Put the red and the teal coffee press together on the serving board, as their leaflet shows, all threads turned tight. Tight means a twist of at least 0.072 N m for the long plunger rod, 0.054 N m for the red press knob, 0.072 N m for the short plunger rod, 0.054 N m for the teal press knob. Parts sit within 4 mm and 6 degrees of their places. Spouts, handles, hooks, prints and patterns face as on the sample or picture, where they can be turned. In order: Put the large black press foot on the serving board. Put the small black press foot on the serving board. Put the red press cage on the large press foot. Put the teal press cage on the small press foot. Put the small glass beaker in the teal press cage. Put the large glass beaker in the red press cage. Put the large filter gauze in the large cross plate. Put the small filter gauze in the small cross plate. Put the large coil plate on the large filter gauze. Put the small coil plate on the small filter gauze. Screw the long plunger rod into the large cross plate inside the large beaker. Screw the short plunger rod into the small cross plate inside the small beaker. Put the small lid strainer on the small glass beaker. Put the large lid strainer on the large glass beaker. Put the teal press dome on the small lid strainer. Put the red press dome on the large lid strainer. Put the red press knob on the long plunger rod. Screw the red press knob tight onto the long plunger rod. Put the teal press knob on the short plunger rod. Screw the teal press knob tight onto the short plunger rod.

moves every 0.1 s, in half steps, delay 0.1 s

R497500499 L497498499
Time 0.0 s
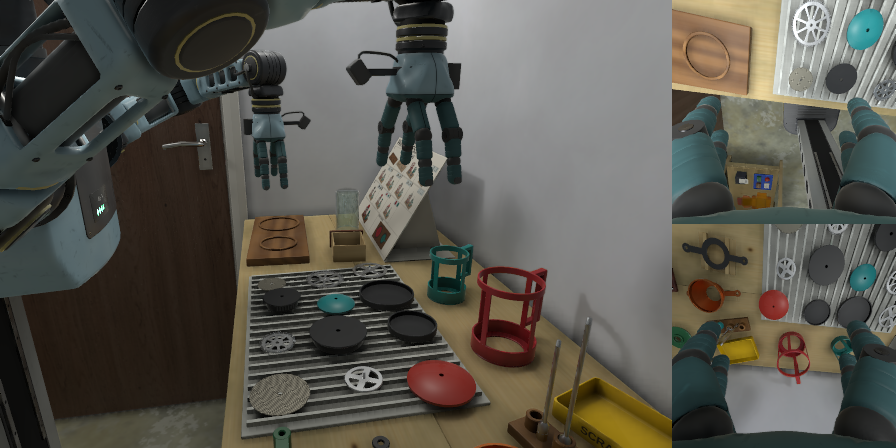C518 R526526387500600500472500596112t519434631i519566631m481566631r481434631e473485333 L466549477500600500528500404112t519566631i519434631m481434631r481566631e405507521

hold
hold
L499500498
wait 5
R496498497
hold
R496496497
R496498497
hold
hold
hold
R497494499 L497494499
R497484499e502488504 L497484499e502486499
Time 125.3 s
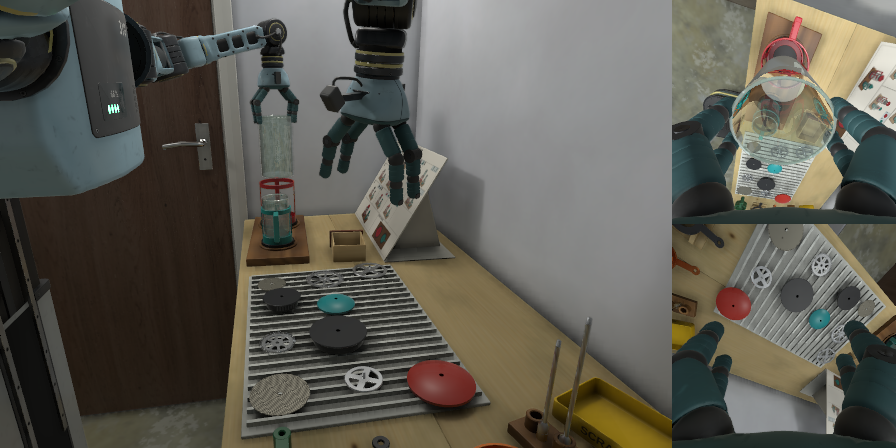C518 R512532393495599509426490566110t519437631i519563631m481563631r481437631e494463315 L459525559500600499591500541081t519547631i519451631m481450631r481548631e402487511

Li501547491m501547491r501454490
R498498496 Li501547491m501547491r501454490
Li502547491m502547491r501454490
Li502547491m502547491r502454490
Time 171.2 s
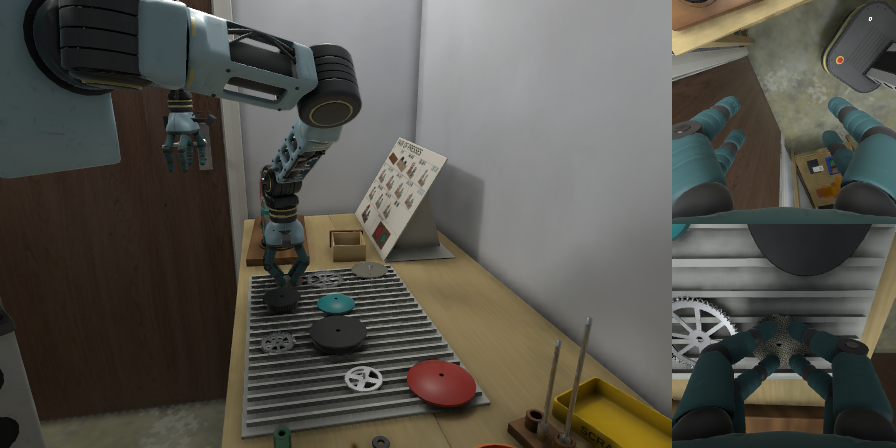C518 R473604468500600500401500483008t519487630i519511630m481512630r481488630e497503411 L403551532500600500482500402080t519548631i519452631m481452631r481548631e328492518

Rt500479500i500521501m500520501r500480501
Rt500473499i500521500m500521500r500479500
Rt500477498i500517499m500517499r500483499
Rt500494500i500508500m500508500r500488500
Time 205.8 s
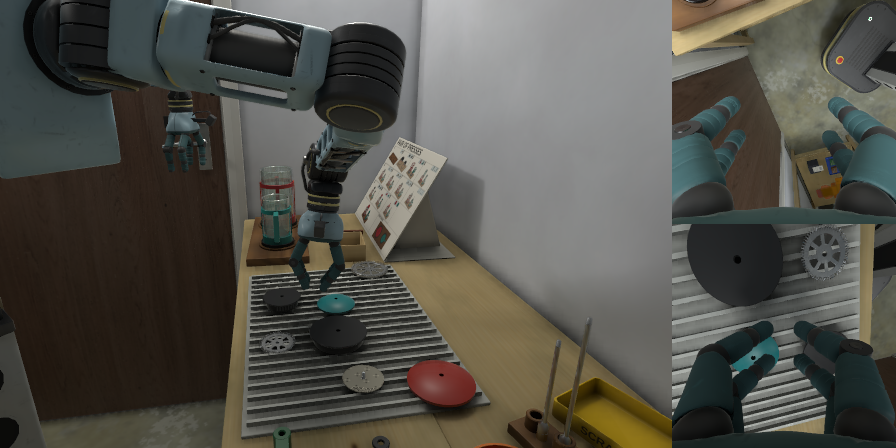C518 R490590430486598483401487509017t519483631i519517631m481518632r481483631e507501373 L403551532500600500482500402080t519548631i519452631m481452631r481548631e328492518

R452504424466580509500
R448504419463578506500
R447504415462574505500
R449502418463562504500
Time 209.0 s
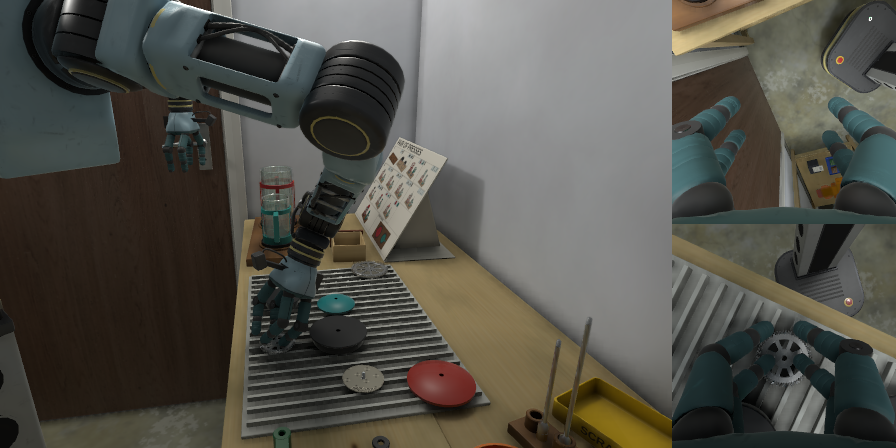C518 R472602407459587471443500582015t519484631i519516631m481517631r481484631e504506363 L403551532500600500482500402080t519548631i519452631m481452631r481548631e328492518

R499500498t500506500i500494500m500494500r500505500
Rt500506500i500494500m500494500r500505500
Rt500506500i500494500m500494500r500505500
Rm500494500r500506500
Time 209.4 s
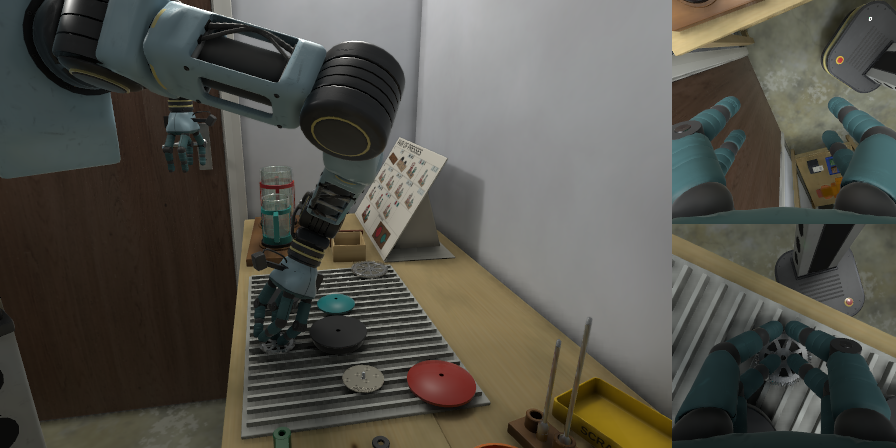C518 R473602407459587471443500582000t519493631i519508631m481510632r481489631e504506363 L403551532500600500482500402080t519548631i519452631m481452631r481548631e328492518

Rm500494499r500507499
Rt500504498i500493497m500493497r500507497
Rt500505497m500492496
hold
Ri500493497
R499498498
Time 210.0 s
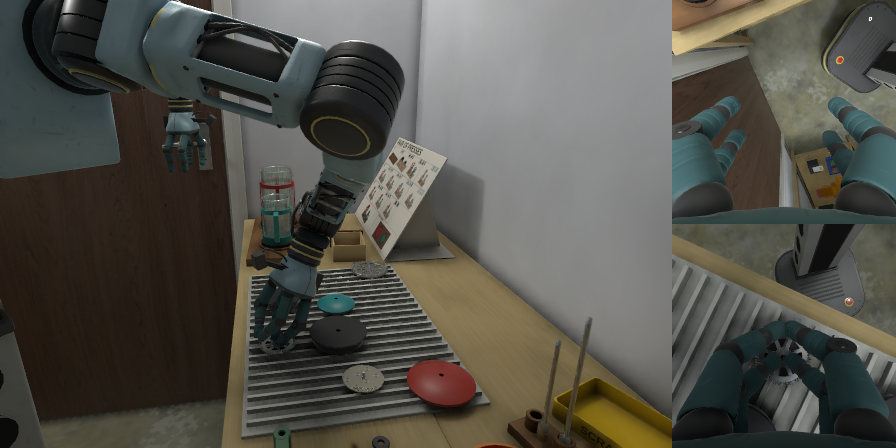C518 R473602407459587471443500582000t519495631i519507632m481509632r481489632e505506363 L403551532500600500482500402080t519548631i519452631m481452631r481548631e328492518

R501474497499506498500t500504498i500494497
R506450494501514497500t500503498
R521444484502532492500
R538454473503550489500
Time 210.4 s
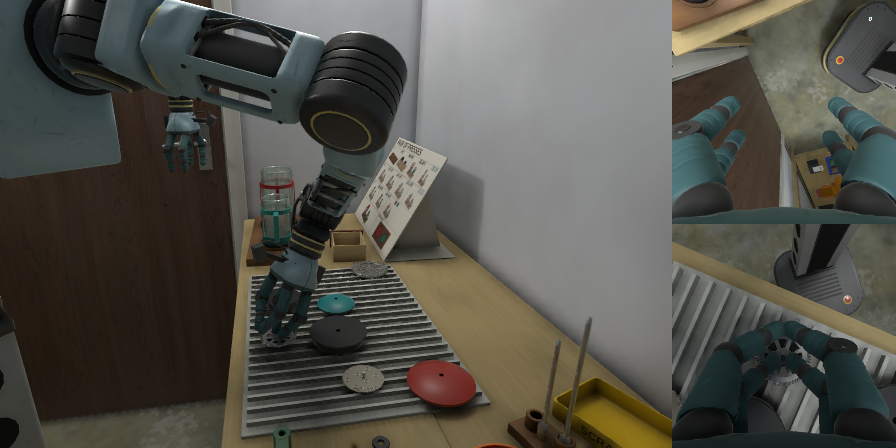C518 R473597406459587473447501585000t519494631i519506632m481509632r481489632e504504361 L403551532500600500482500402080t519548631i519452631m481452631r481548631e328492518

R547472466503564489500i500495497
R551484464503570494500
R550492466504570495500t500503499
R549494469504570498500i500495498
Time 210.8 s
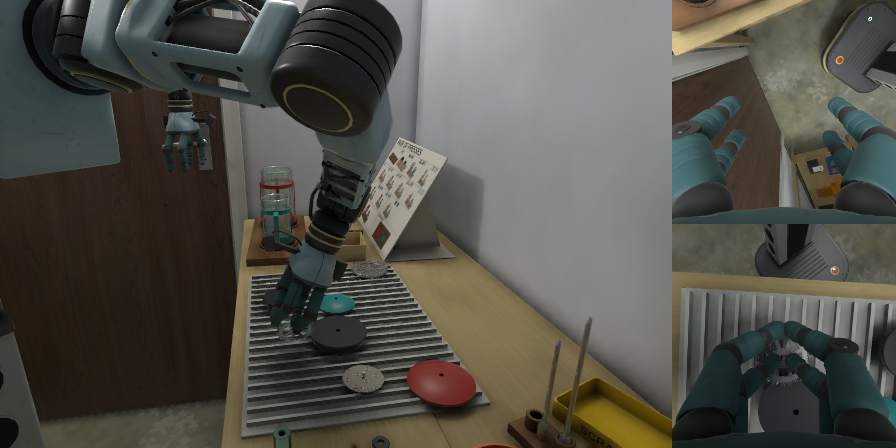C518 R481592401457590491482501598000t519494631i519507631m481509632r481489632e500498346 L403551532500600500482500402080t519548631i519452631m481452631r481548631e328492518

R546496468503570501500
R548498467504570503500
R551502464503570505500
R553504463505568509500i500496498
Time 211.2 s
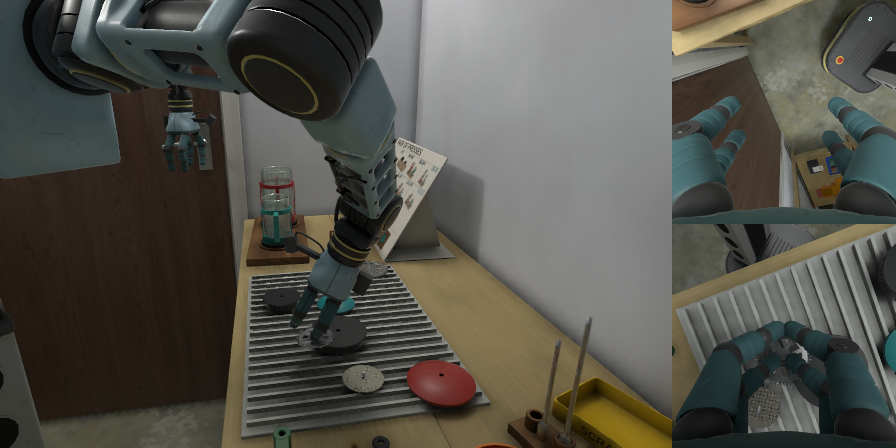C518 R490591396457590511524499597000t519494631i519507631m481509632r481489632e494493336 L403551532500600500482500402080t519548631i519452631m481452631r481548631e328492518

R550512466503560510500
R542518473502546508500t500502499
R525516484503528505500
R511508492501512502500
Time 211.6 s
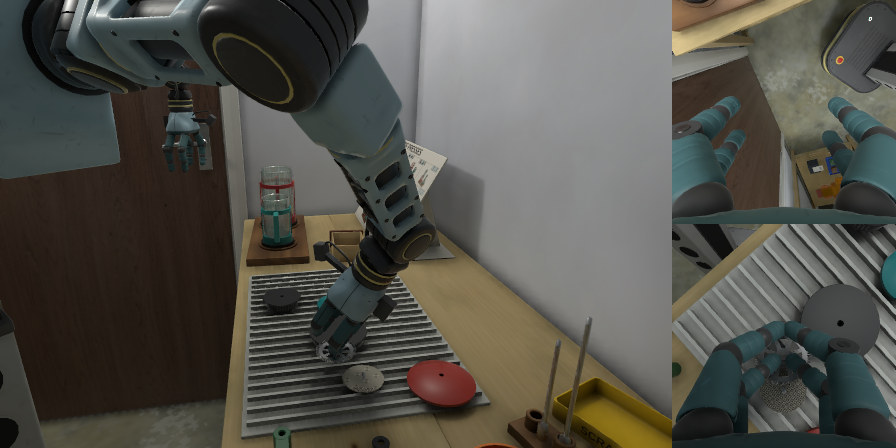C518 R498594391459587527555500583000t519494631i519507631m481509632r481489632e491491331 L403551532500600500482500402080t519548631i519452631m481452631r481548631e328492518

hold
hold
hold
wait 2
R510502493
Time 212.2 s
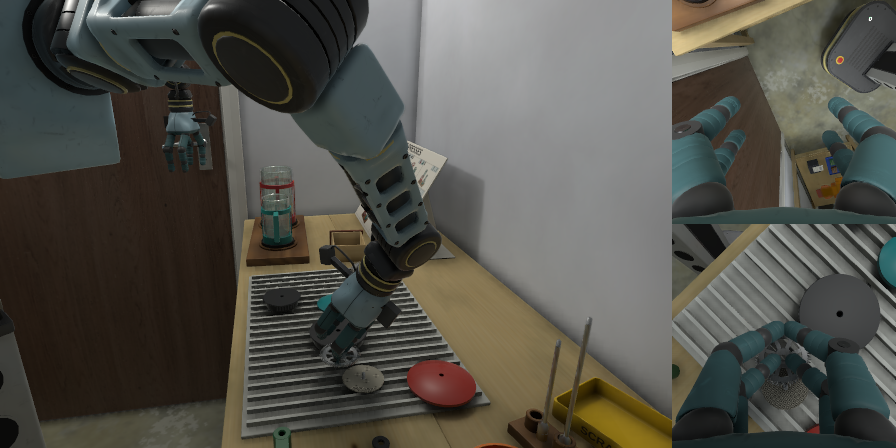C518 R500594391459587529558500582000t519494631i519507631m481509632r481489632e491491331 L403551532500600500482500402080t519548631i519452631m481452631r481548631e328492518

R521504484
R528504480
R528504480
R523504483
